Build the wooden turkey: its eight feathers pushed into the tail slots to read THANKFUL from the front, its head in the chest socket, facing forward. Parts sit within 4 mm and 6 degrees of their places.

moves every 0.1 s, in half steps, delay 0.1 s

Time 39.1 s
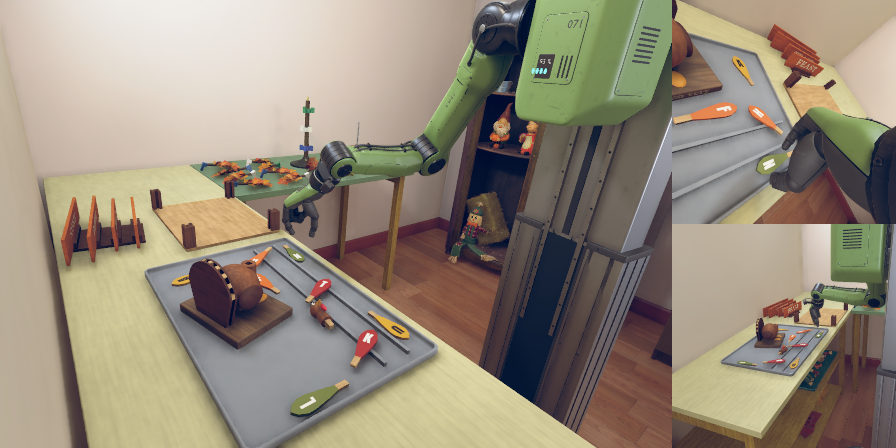C522 R490600488511599508408507539025t515519624i515574626m506544575r490540566e571547518

R588514588503548504500
R587514586503548505500
R587514586505548505500
R587514584507546505500
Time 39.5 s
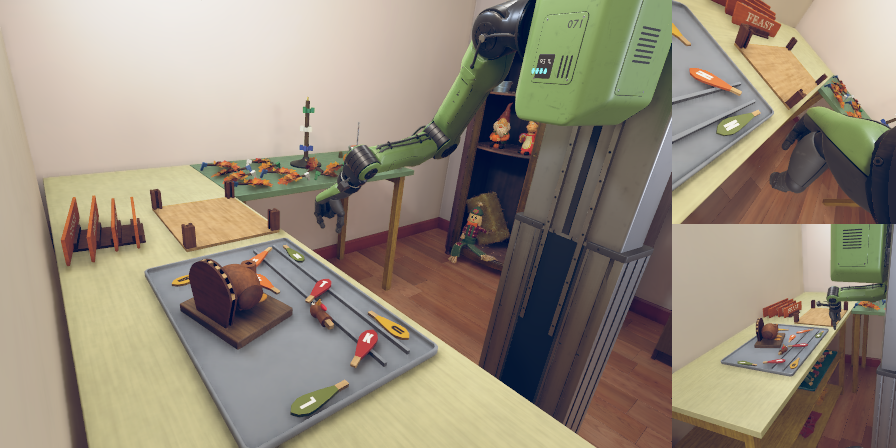C522 R506603504511599506424504565025t515519624i515574626m506544575r490540566e579540530

R584512579508544507500
R573510567508538507500
R555508550505530505500
R535504531505518503500
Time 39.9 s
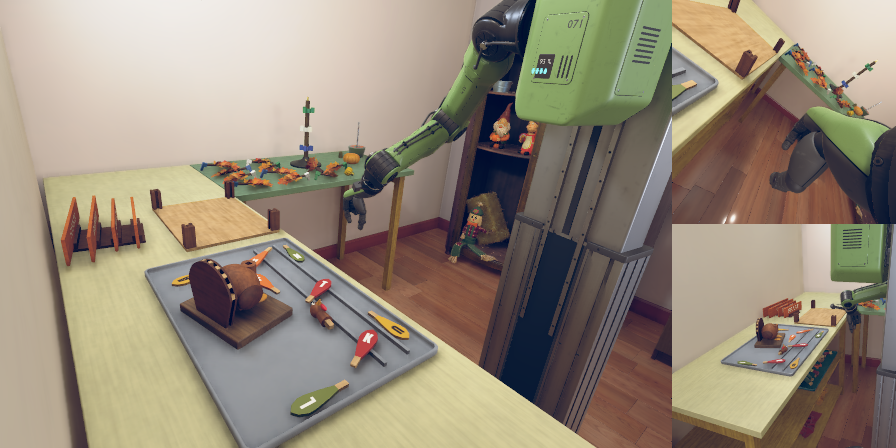C522 R525606522508599508450497587025t515519624i515574626m506544575r490540566e588530541

R515502513502508502500
R502500502
hold
hold
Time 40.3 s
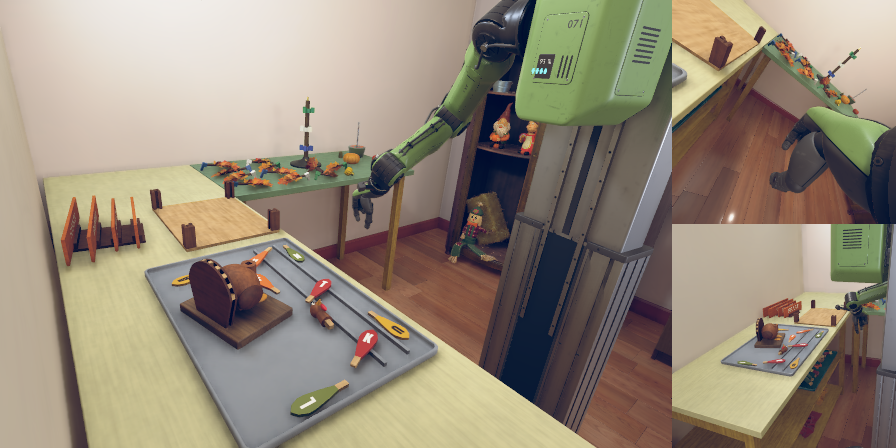C522 R528606525507599509456495590025t515519624i515574626m506544575r490540566e588529542

hold
hold
B500500506
B500500516
B500500530
